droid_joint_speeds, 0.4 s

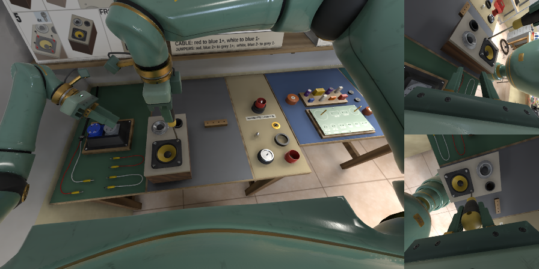R joints 108 2 -96 95 -110 101 -31, 389 63 281, 0 0 -100, 100 1 0, 31. L joints 38 38 -14 83 150 -144 -164, 445 268 186, -25 -70 -67, -83 -20 52, 40. Torso joints 358. Base. Head -5 59. Camera 126 -5 596, 51 -4 -86, -9 -100 0

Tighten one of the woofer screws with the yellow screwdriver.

[0.14, -0.02, -0.14, 0.03, 0.21, -0.20, -2.16, 0.99, 0.00, 0.00, 0.00, 0.00, 0.00, 0.00, 0.00, 0.64, 0.000, 0.000, 0.000, 0.000, 0.00, 0.00]
